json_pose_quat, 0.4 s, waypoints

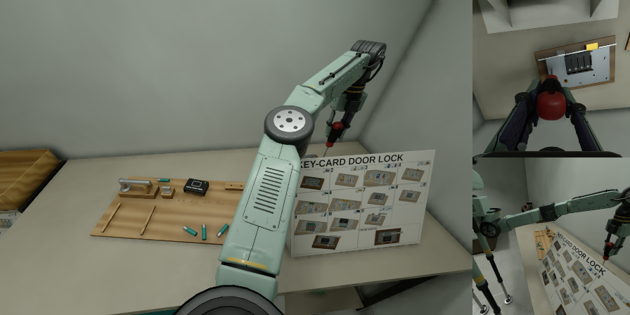R 758 -418 985, 0 0 -100, 11 99 0, 30. Base. Camera 239 -9 1354, 74 -8 -66, -10 -99 0
{"arm": {"position": [0.758, -0.418, 0.985], "rotation": [0.002, -0.057, -0.998, 0.000], "gripper": 0.030}, "base": [0.000, 0.000, 0.000]}

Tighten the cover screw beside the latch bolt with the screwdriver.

{"arm": {"position": [0.758, -0.415, 0.990], "rotation": [-0.001, 0.217, -0.976, 0.001], "gripper": 0.021}}
